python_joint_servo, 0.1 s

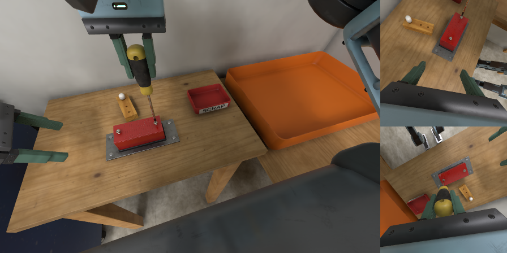R joints 142 13 -86 85 113 -99 -93, 477 -10 223, -3 2 -100, 20 98 2, 31. L joints 142 68 -108 123 113 -56 -27, 452 207 107, 14 -55 -82, -97 -26 1, 85. Torso joints 368. Base. Camera 198 -22 399, 56 -17 -81, -30 -96 0
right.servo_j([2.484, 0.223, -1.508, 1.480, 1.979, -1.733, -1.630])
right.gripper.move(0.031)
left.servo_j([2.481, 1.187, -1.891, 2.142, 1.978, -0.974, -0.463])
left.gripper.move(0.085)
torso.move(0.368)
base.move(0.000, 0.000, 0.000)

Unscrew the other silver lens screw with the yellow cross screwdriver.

right.servo_j([2.524, 0.230, -1.558, 1.491, 2.013, -1.690, -1.179])
right.gripper.move(0.000)
